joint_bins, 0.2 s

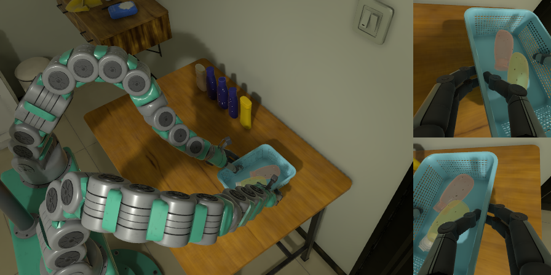R joints -2 13 31 27 17 1 3, 716 -242 73, 60 36 -72, 37 -92 -15, 0, tips 0 -8 145, 12 11 146, -12 6 146. L joints -35 14 13 30 26 -10 65, 678 -89 74, 66 -22 -72, -17 -98 14, 0, tips 0 9 145, 12 -11 146, -12 -6 145. Camera 255 -806 1194, 26 61 -75, 88 -47 -7

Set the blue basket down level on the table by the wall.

108 132 124 117 138 137 138 0 128 128 128 128 128 128 128 128 128 131 132 124 119 133 136 124 0 128 128 128 128 128 128 128 128 128
